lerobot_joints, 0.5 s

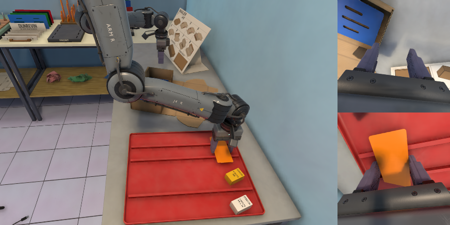R joints 1 5 10 75 -19 -76 -73, 414 -323 24, 0 -1 -100, -99 15 0, 61. L joints -19 -7 19 110 -41 -90 11, 297 287 113, 0 0 -100, 17 99 0, 60. Torso joints 619. Base. Camera 57 -770 657, 21 72 -66, 97 -24 5
{"right_j1.pos": 0.8, "right_j2.pos": 4.9, "right_j3.pos": 9.6, "right_j4.pos": 75.4, "right_j5.pos": -19.0, "right_j6.pos": -76.4, "right_j7.pos": -72.5, "right_grip.pos": 65, "left_j1.pos": -18.9, "left_j2.pos": -6.6, "left_j3.pos": 19.1, "left_j4.pos": 110.1, "left_j5.pos": -41.4, "left_j6.pos": -90.0, "left_j7.pos": 11.4, "left_grip.pos": 64, "t1.pos": 619.1, "forward.pos": 0.0, "left.pos": 0.0, "turn_left.pos": 0.0}

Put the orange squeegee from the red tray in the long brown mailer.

{"right_j1.pos": -2.8, "right_j2.pos": -0.5, "right_j3.pos": 13.3, "right_j4.pos": 92.6, "right_j5.pos": -22.8, "right_j6.pos": -90.1, "right_j7.pos": -71.0, "right_grip.pos": 61, "left_j1.pos": -18.9, "left_j2.pos": -6.6, "left_j3.pos": 19.1, "left_j4.pos": 110.1, "left_j5.pos": -41.5, "left_j6.pos": -90.0, "left_j7.pos": 11.3, "left_grip.pos": 64, "t1.pos": 619.0, "forward.pos": -0.2, "left.pos": -0.1, "turn_left.pos": 0.0}
